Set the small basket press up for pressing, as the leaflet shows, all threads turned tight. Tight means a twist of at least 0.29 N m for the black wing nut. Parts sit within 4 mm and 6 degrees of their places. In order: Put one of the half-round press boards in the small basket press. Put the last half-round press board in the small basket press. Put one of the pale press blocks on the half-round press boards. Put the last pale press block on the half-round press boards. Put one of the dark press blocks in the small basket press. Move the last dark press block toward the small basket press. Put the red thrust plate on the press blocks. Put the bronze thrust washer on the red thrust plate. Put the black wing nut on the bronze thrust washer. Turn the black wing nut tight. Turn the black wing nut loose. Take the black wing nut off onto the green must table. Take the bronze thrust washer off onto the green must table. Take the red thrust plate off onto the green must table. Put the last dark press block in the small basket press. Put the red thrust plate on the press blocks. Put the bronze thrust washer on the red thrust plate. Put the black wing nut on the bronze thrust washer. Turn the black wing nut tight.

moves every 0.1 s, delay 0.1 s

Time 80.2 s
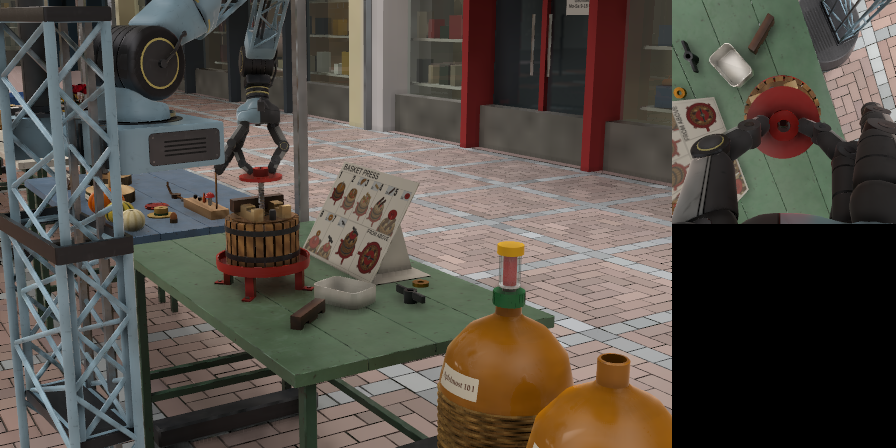C514 R451601825504594466401500488034t500470675i530607671m500527677r470606672e470467760

R500518499
R500518500
R500516500
R500513500
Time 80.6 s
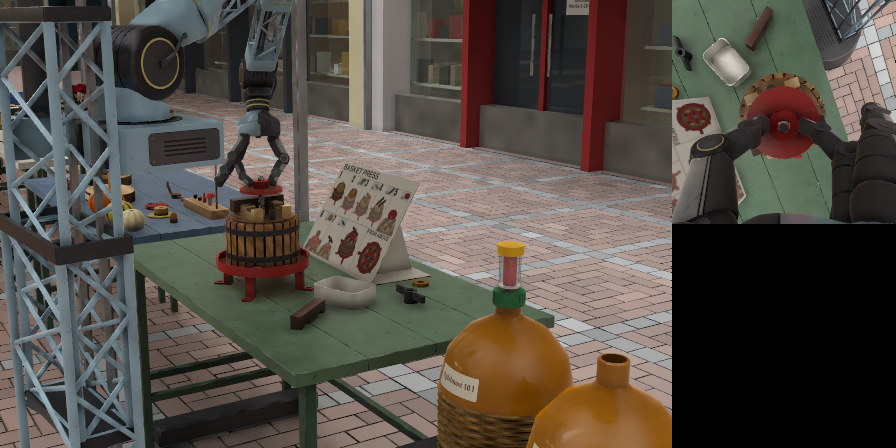C514 R451610825504594466401500488034t500470675i530607671m500527677r470606672e470472763

R499507500
hold
R500498500
hold
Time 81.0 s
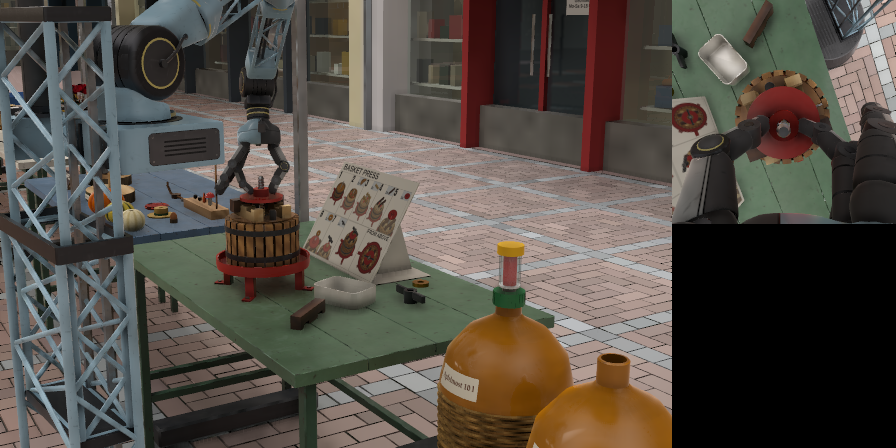C514 R451614825504594466401500488034t500470675i530607671m500527677r470606672e470474764

R500500499t500519494m500469488
Rt500511499i500502498m500481495r500505496
Rt500487507i500508494m500503504r500510493
Rt500456505i500514489m500543506r500517487
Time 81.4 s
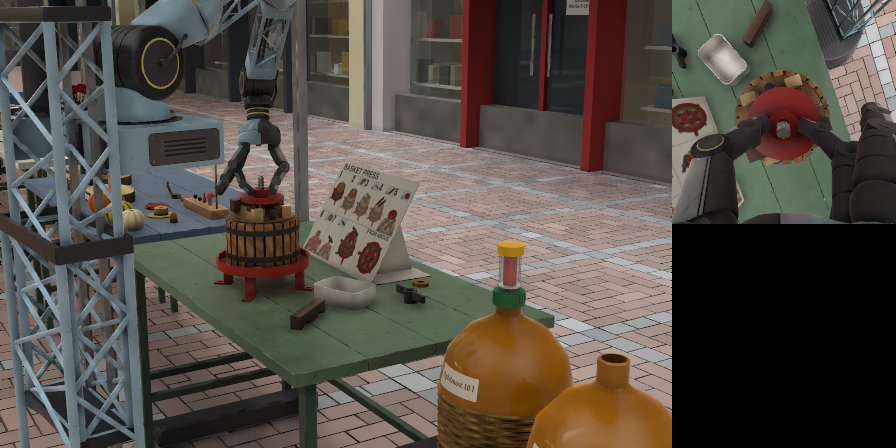C514 R451614825503594466401499488035t500468677i530607670m500527678r470606671e470474764

Rt500445500i500513490m500555502
Rt500452494i500511491r500507494
Rt500474494m500538494r500505496
Rt500488496m500517495r500505496
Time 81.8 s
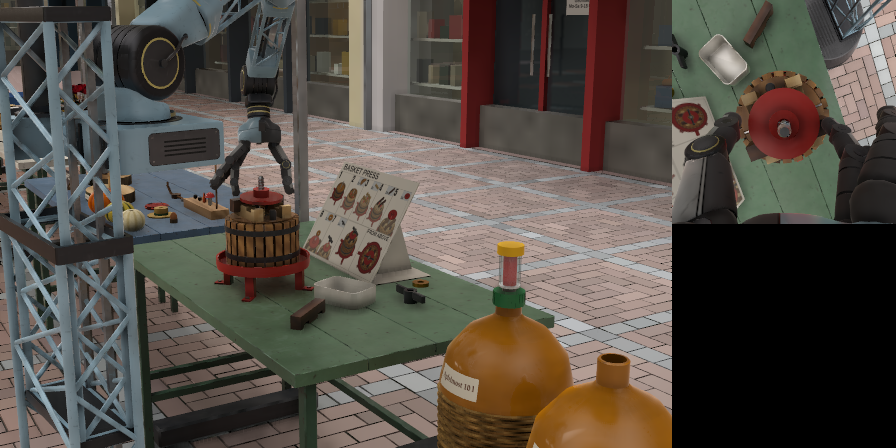C514 R451614825503594466401499488138t500416679i530623659m500578682r470619662e470475764

Rt500494498r500505496
R501498500r500504496
R500491500t500496498
R501483499t500498499m500501500r500502498
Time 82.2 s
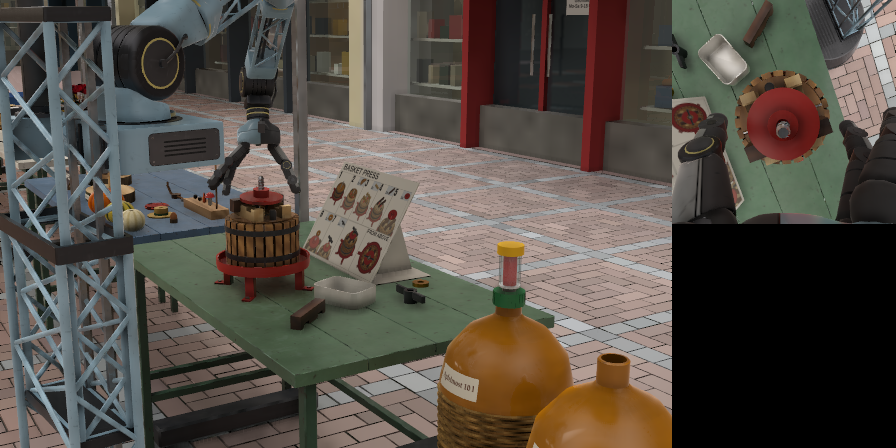C514 R451614825504594466401500488152t500408676i530624657m500590678r470622659e470473764

R505483496r500505496
R511489492501499500500t500502500m500498500r500503497
R522495485502498501500t500506500m500494500r500502498e516489482
R534497478503497501500t500509500m500491500e523488475
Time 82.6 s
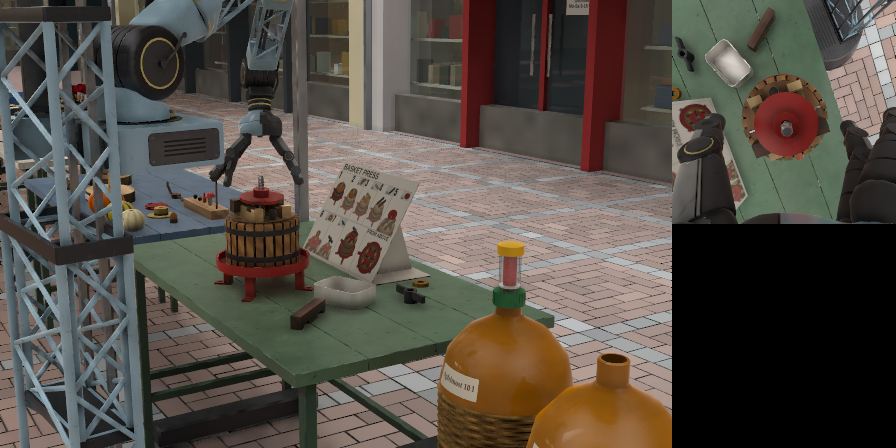C514 R454608823504595468401500487152t500409676i530624657m500589678r470624657e473468758

R546500472504496501500t500510500m500490500
R553504471505495501500t500510500m500490500
R556509472505495501500t500509500m500490500
R557511475505495501500t500507500m500490500
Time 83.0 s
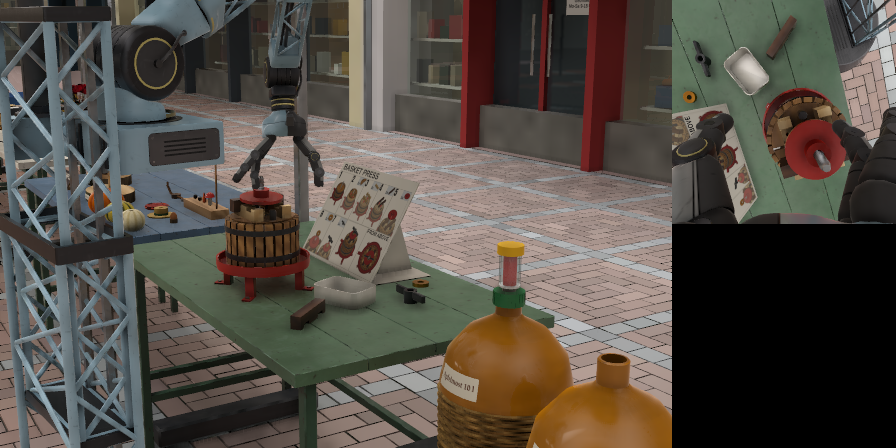C514 R474609812505596474402499480131t500421676i530624657m500576679r470625657e485463745

R558515479505495501500t500506500m500490500
R557518482505495501500t500506499m500489499
R557522486506495501500t500507499m500489499
R557525490506495501500t500508500m500489500e531523477
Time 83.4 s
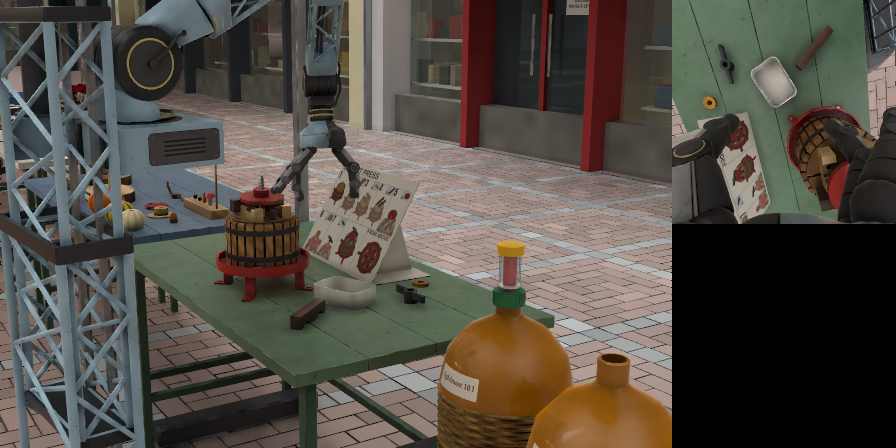C514 R499616803504598482404499473111t500429676i530624657m500563678r470625657e497467734

R556529494505495501500t500508500m500490500
R554532499505495501500t500509500m500489500
R551535505505496501500t500509500m500489496
R549538509505496501500t500509500m500488490
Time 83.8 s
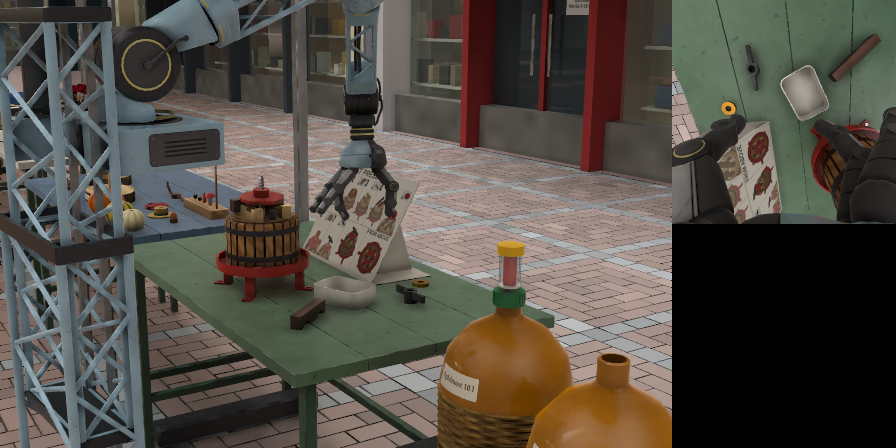C514 R521627801503599488406499466092t500436676i530624657m500551678r470625657e507478728

R547540514505496501500t500509500m500489486
R543542519505496501500t500509500m500496493
R537543523504497500500t500509498m500496493
R532543526504497500500t500510493m500497495
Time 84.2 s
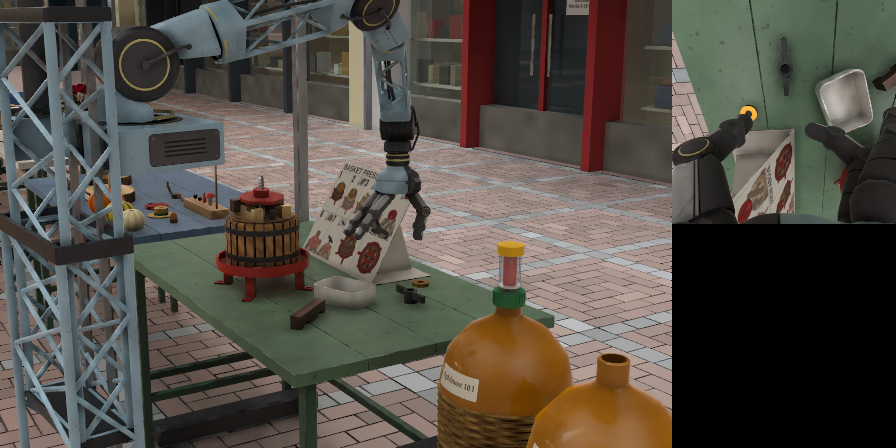C514 R541644807500600495408498461068t500446676i530624657m500537665r470625657e516500727

R526541530504497500500t500511488
R520538531503498499500t500511484
R512530527502499499500t500510493i500499501m500495497r500499501
R506520520t500497502i500501500m500501500r500500499
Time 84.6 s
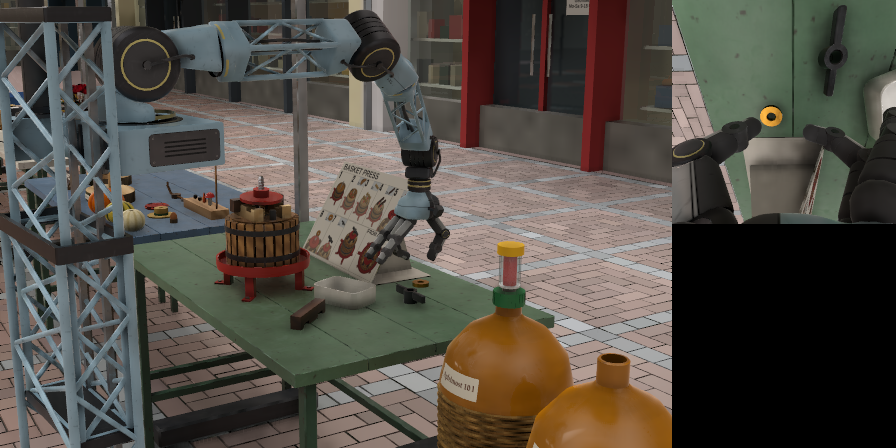C514 R554662819499600499410499457050t500460665i530624657m500534661r470625657e516526734

R503510511t500498500r500500499
Rt500501496m500501500r500501499
Rt500506499i500497503m500491497r500498502
Rt500499501i500500499m500501500r500501500
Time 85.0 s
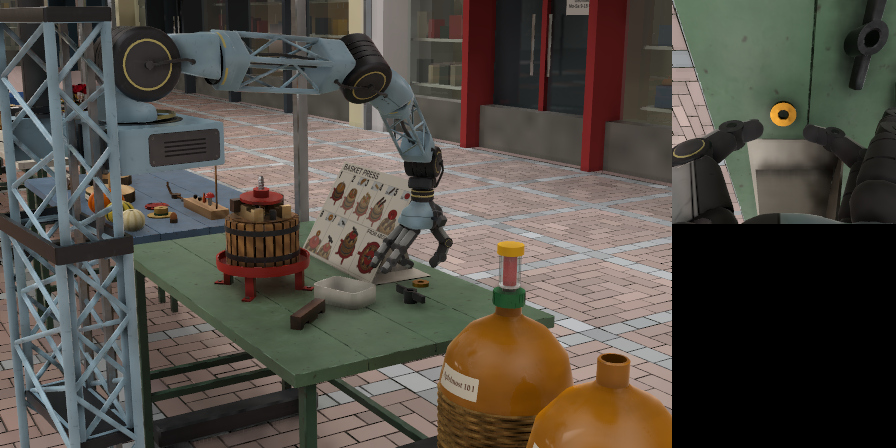C514 R556667824500600500410499457047t500463660i530624657m500533660r470625656e512535739

Rt500499499i500501499m500503501
hold
R500500501t500500497
R499500502
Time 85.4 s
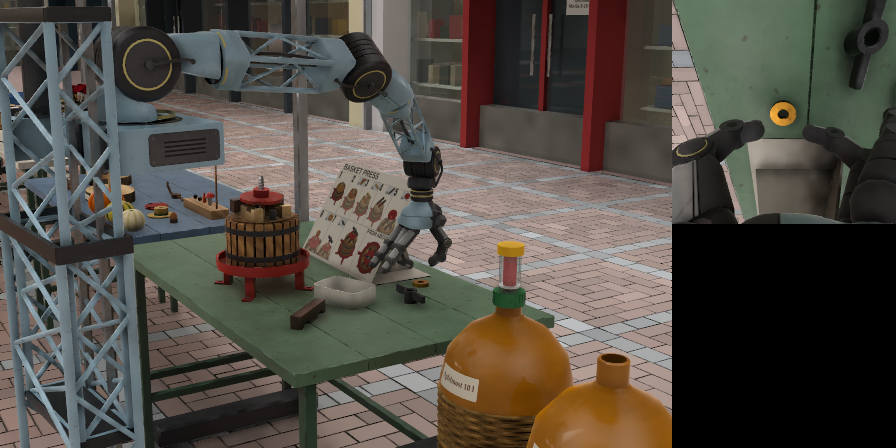C514 R556667824500600500410500457047t500463659i530625657m500534660r470625656e512535739

hold
hold
hold
R500509500
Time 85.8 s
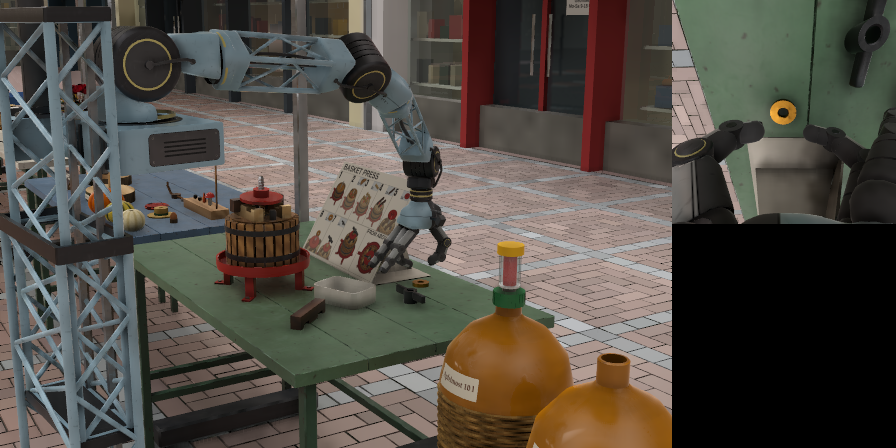C514 R555667825500600500410500457047t500464658i530625657m500534660r470625656e512535739

R500518500
R500524500e496523500
R500524500
R499522499
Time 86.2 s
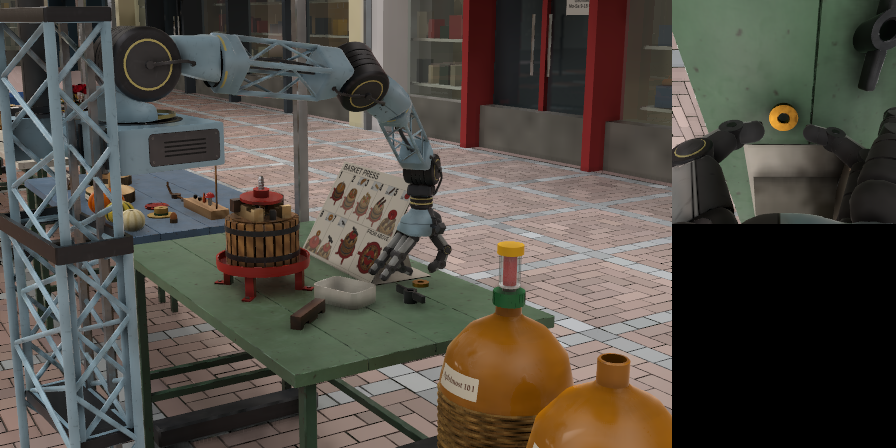C514 R556675825500600500410499457047t500463658i530625657m500534660r470625656e510544740

R499518500
R500510500
hold
Rt500502501m500497501
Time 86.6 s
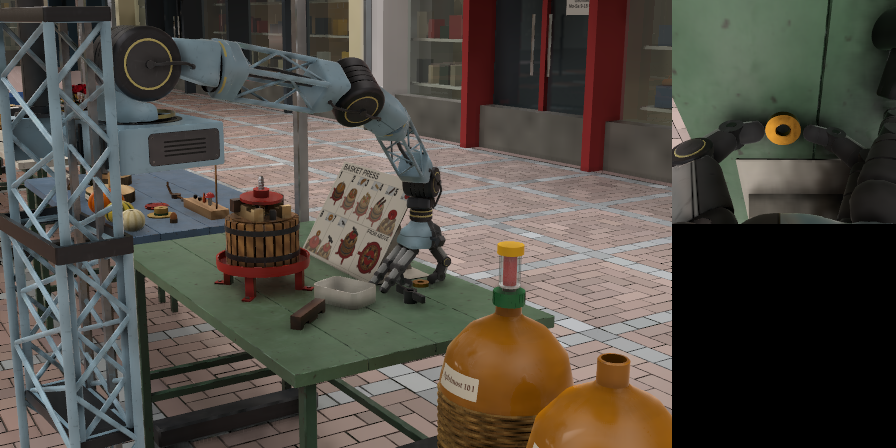C514 R555680825500600500410500457047t500464657i530625657m500534659r470625657e509548741

Rt500504501m500495501
hold
Rm500495500
Rt500501500m500495500
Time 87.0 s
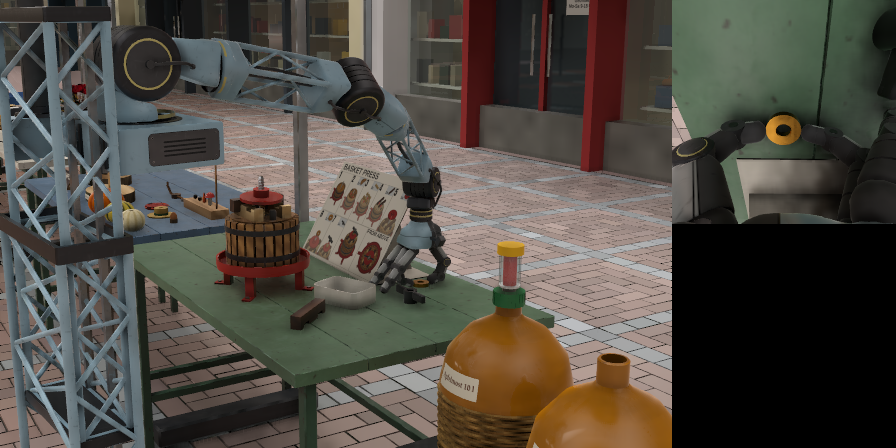C514 R556680825500600500410500457040t500466658i530625657m500530660r470625657e509548741

Rt500502500i500499501m500498500r500499501
Rt500505499i500496504m500495499r500496503
Rt500507498i500493506m500492497r500492507
Ri500491507r500493506
Rt500507498i500490508m500491497r500492506
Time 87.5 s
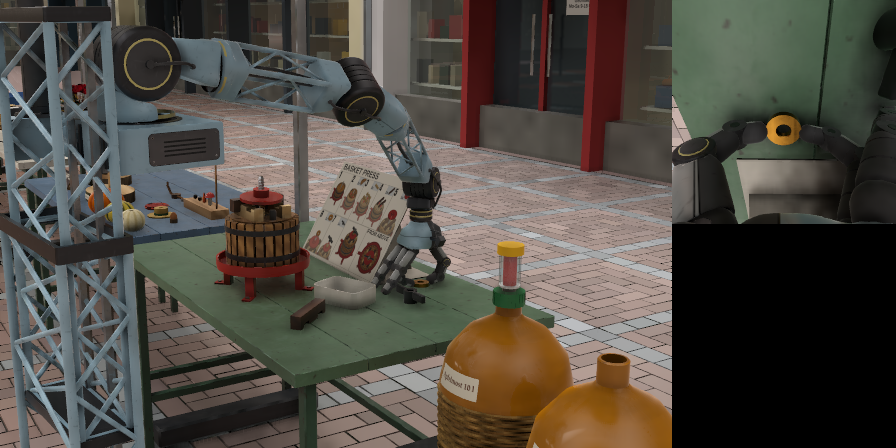C514 R556681825500600500410500457038t500468657i530620661m500529659r470621660e509548741

Ri500491507r500492506
Ri500492506r500492506
Ri500492505r500492506
R501501500
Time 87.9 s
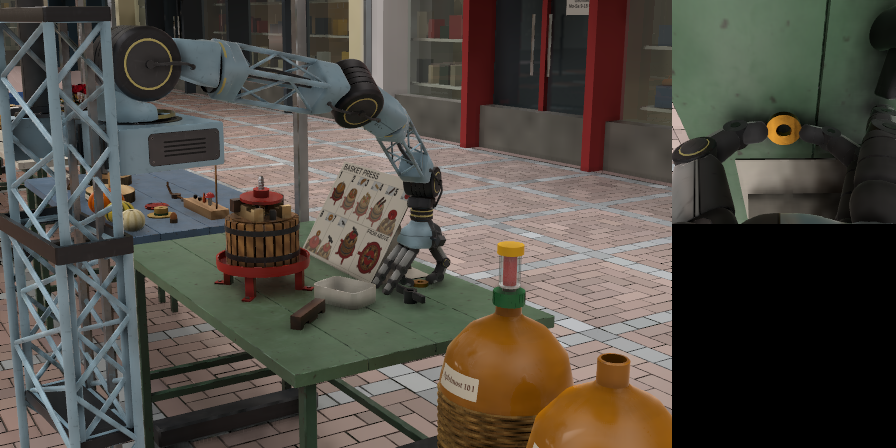C514 R555680825498600499410498457037t500468658i530615665m500529659r470616664e509549741

R501497500
R501493501i500492505r500492505
R501490501t500506498i500492505m500490497r500492505
R501487500t500506498i500492505r500493504
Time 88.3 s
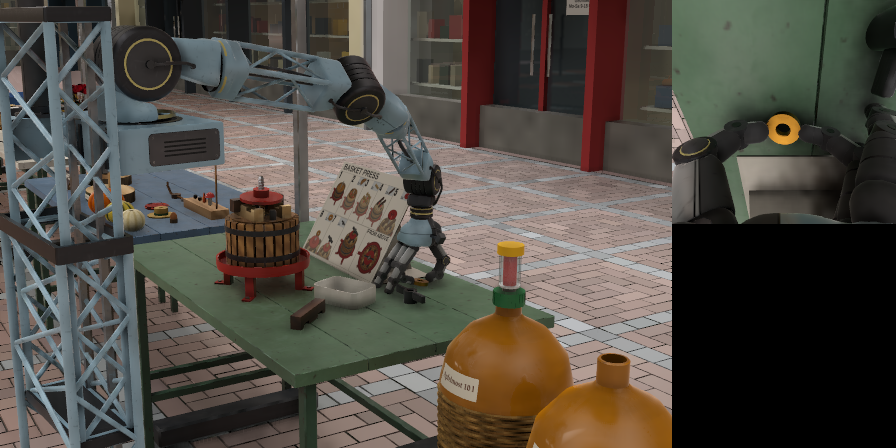C514 R555678825499600500410499457035t500469658i530607670m500528659r470608670e510546741

R499485498501501499500t500507498i500492505r500493504
R497480494501504500500
R494474490500508500500t500507497i500496502r500494503
R490467486500512500500
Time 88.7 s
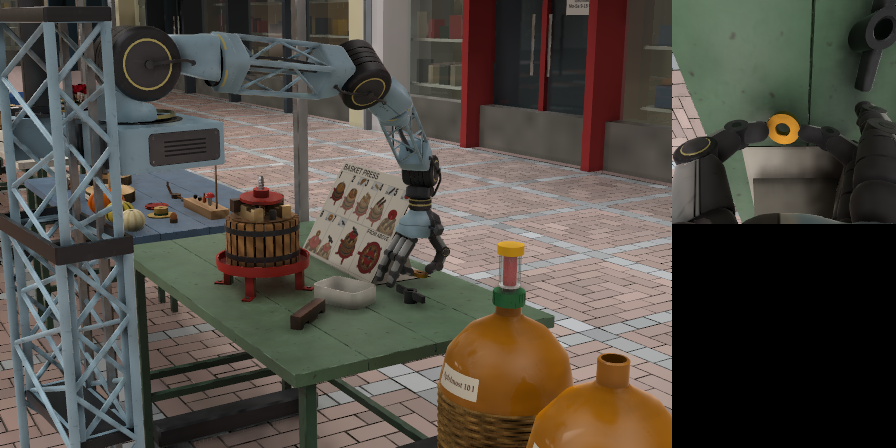C514 R555671823500600500408500461035t500469658i530600675m500528659r470602673e512538739

R484460483500516500500
R480455481500520501500i500498500r500497501
R475453482499522501500e501442487
R470454485499524501500i500497501r500497501
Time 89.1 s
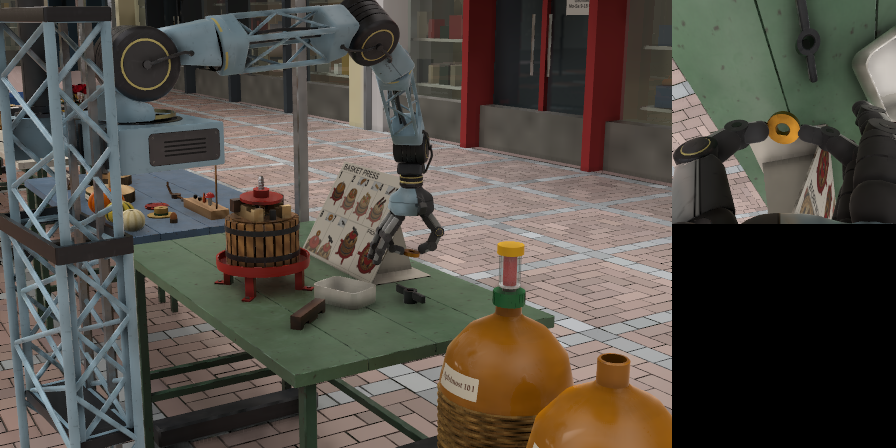C514 R545652815501600501401501490035t500469658i530596675m500528659r470596676e516508732

R465454490499526501500
R460454494499527501500
R455457501500527501500
R452460506500527501500
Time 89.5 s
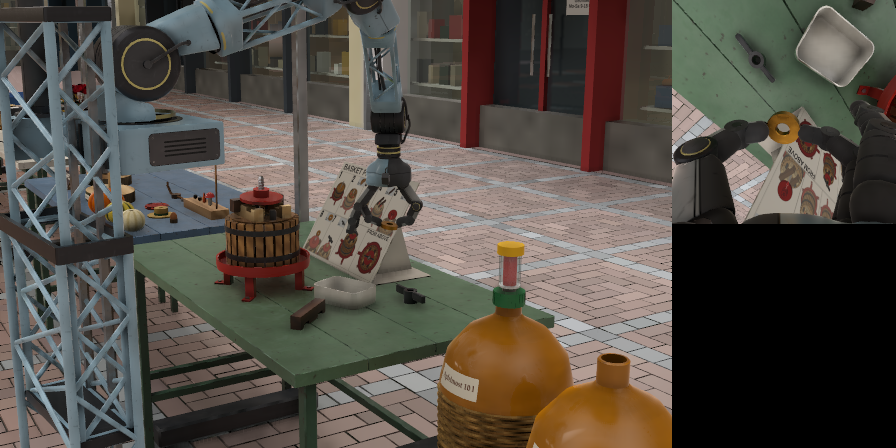C514 R531635811501600501403501524035t500469658i530595676m500528659r470595676e510489731

R450463510499527501500
R449465513499526501500
R448467514499525501500
R449467513499525501500
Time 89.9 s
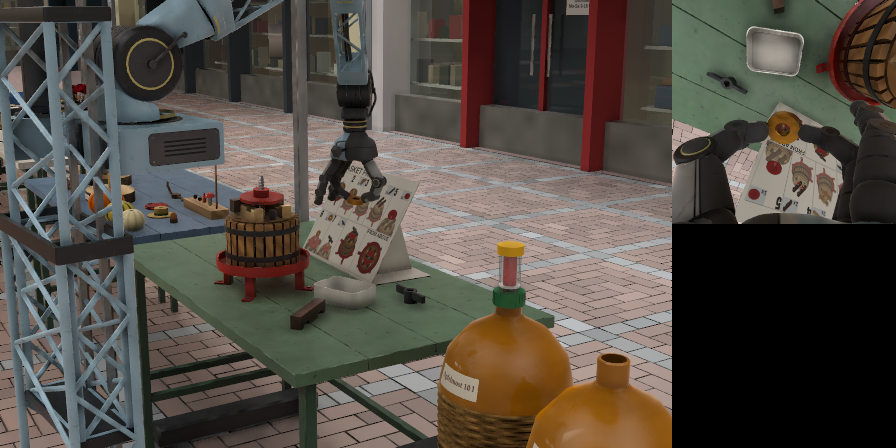C514 R507618816501600501424500564035t500469658i530595676m500528659r470595676e492465738

R448467511499525501500
R447469508500526500500
R445473507500527500500
R443478506499528501500
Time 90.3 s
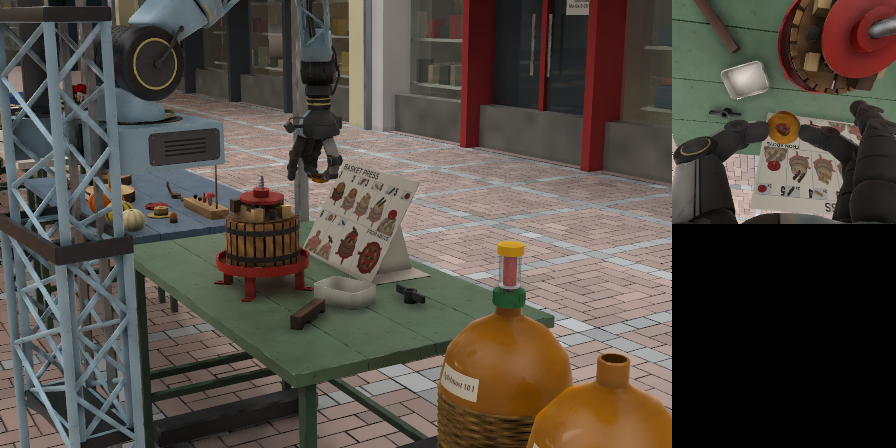C514 R486606820501600501450500587035t500469658i530595676m500528659r470595676e479454742

R442487507499528501500
R445495507500526500500
R451502508500522500500
R461506507499517501500
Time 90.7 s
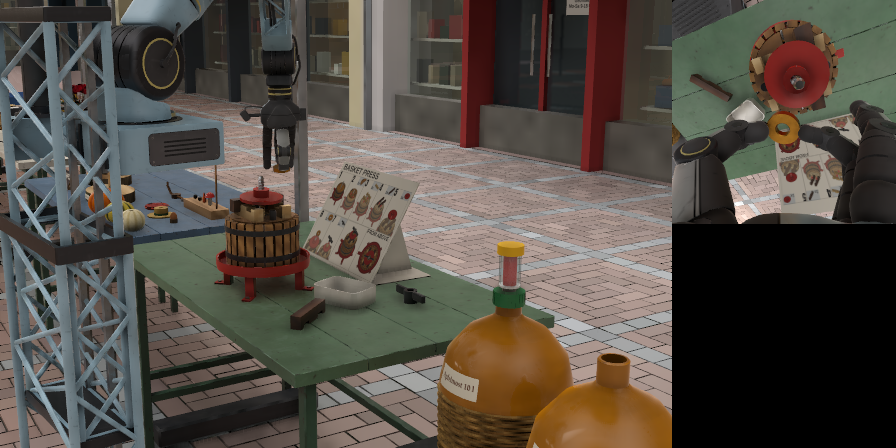C514 R462602823500600500488500599035t500469658i530595676m500528659r470595676e459445748

R473506506500512501500
R484505504500507500500
R492502501500503500500
R498500500
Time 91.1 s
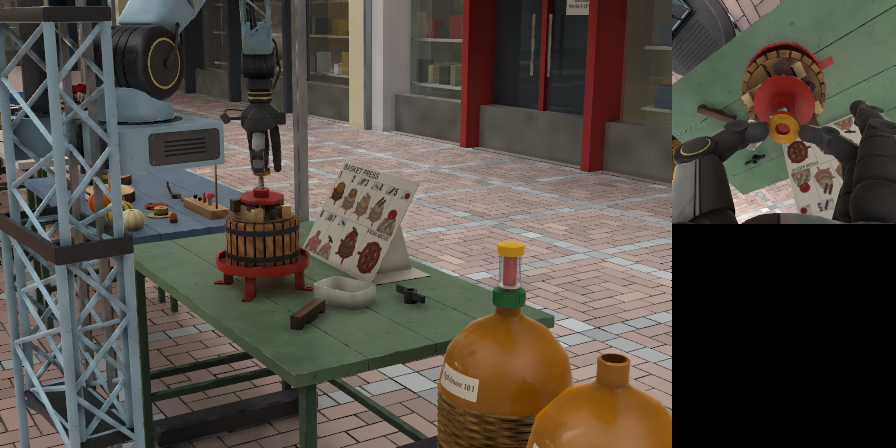C514 R451604825500600500505500600035t500469658i530595676m500528659r470595676e449445754

hold
hold
R500500500
hold
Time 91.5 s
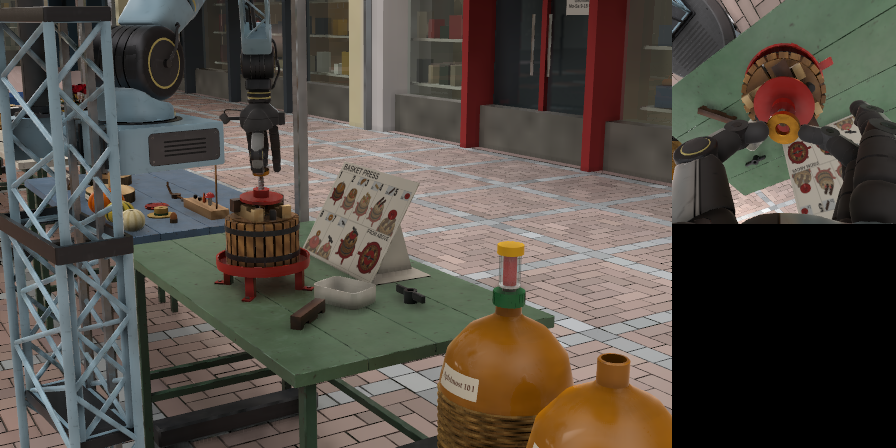C514 R451604825500600500505500600035t500469658i530595676m500528659r470595676e450445754

hold
R500500499
hold
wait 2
R500504500
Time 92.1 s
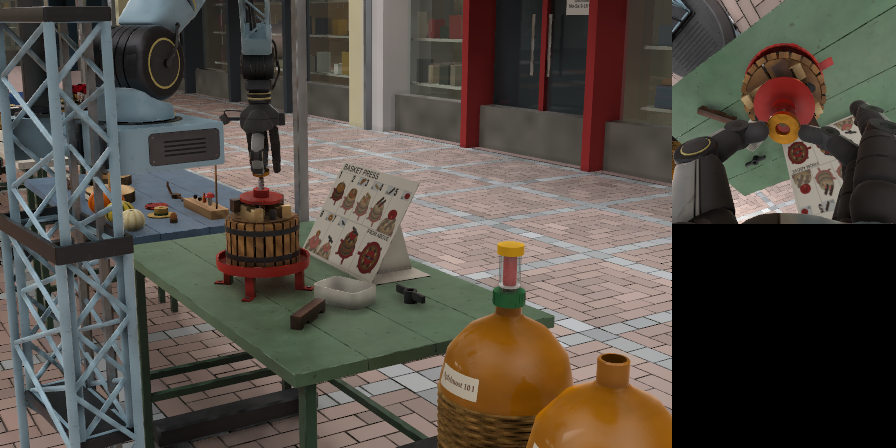C514 R451604825500600500505500600035t500469658i530595676m500528659r470595676e450445754

R500510500
R501513500
R501513500
R500515500
